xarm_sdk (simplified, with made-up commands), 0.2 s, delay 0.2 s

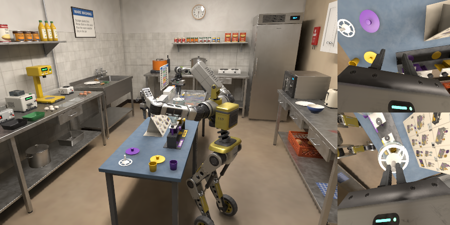R 447 -44 397, 0 0 -100, 96 26 0, 13. L 469 325 270, 0 0 -100, 12 -99 0, 46. Base. Camera -827 1453 875, 65 -69 -32, -73 -68 -2
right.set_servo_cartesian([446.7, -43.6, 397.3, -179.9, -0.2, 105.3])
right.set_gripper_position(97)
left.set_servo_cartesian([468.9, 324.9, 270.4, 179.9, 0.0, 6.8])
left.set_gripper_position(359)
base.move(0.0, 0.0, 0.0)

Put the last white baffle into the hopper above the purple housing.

right.set_servo_cartesian([446.5, -43.5, 397.9, -180.0, -0.2, 105.3])
right.set_gripper_position(0)
left.set_servo_cartesian([450.2, 417.5, 213.8, 179.7, 0.1, 19.1])
